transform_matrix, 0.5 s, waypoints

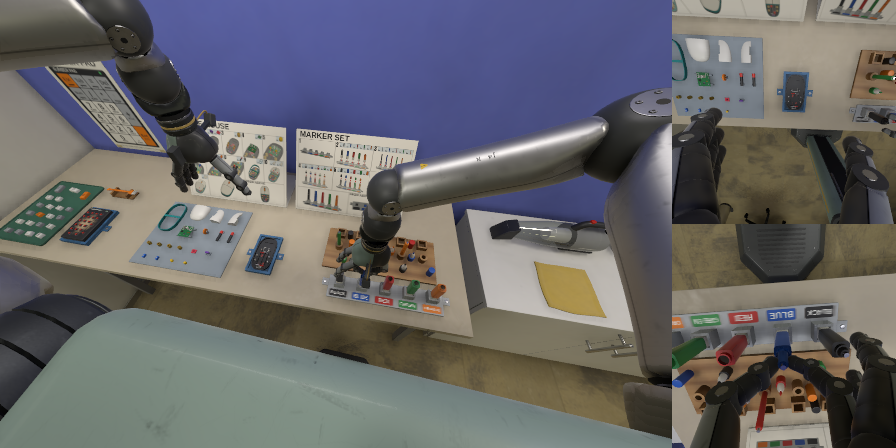R 397 -10 126, -1 2 -100, -4 100 2, 6, tips 0 -14 145, 23 77 145, 0 10 147, -23 78 145. L 447 378 329, 0 0 -100, 0 -100 0, 126, tips 0 76 145, 23 -74 147, 0 -74 147, -23 -74 147. Base. Camera 127 18 709, 57 12 -81, 21 -98 0
right matrix: -0.999 -0.041 -0.009 0.397 -0.041 0.999 0.016 -0.010 0.009 0.016 -1.000 0.126; gripper: 0.006; thumb: 0.000 -0.014 0.145; index: 0.023 0.077 0.145; middle: 0.000 0.010 0.147; ring: -0.023 0.078 0.145
left matrix: 1.000 0.000 0.002 0.447 0.000 -1.000 0.004 0.378 0.002 -0.004 -1.000 0.329; gripper: 0.126; thumb: 0.000 0.076 0.145; index: 0.023 -0.074 0.147; middle: 0.000 -0.074 0.147; ring: -0.023 -0.074 0.147
base: 0.000 0.000 0.000

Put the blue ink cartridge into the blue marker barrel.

right matrix: -0.999 -0.041 -0.007 0.397 -0.041 0.999 0.018 -0.011 0.006 0.018 -1.000 0.118; gripper: 0.009; thumb: 0.000 -0.015 0.145; index: 0.023 0.078 0.145; middle: 0.000 0.012 0.147
left matrix: 1.000 0.000 0.002 0.447 0.000 -1.000 0.003 0.378 0.002 -0.003 -1.000 0.329
